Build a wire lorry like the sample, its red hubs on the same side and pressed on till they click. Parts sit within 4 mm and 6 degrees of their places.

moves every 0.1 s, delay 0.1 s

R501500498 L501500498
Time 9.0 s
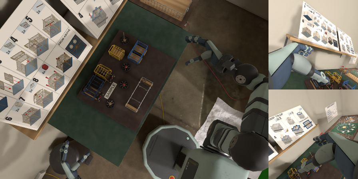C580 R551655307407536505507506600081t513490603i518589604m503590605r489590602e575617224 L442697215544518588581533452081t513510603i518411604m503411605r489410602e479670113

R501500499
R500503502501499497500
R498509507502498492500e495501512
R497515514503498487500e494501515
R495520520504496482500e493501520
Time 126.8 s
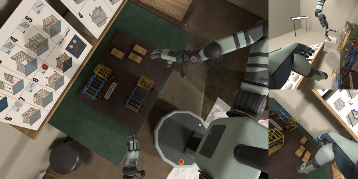C580 R535721321470595499414473544081t512490603i517589604m504590605r489590602e635665332 L498720222477553582464573443068t513501605i517421605m503421605r489420602e530692109

hold
hold
hold
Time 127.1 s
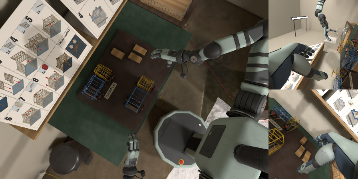C580 R535721321470595499414473544081t512490603i517589604m504590605r489590602e635665332 L498720222477553582464573443068t513501605i517421605m503421605r489420602e530692109

hold
hold
hold
hold
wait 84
done
